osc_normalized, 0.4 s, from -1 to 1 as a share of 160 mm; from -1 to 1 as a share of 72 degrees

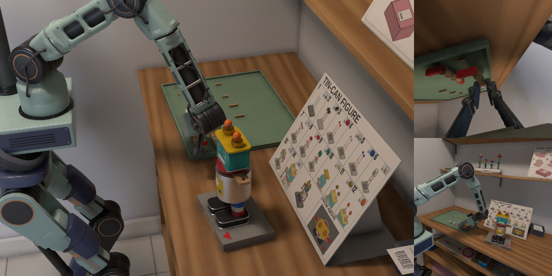R 431 -17 53, -4 81 -59, -100 -5 0, 18. Base. Camera 222 -1551 1012, 14 83 -54, 98 -18 -4

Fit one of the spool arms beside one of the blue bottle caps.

[-0.175, -0.322, 0.297, -0.100, -0.004, 0.118, 0.99, 0.000, 0.000, 0.000]
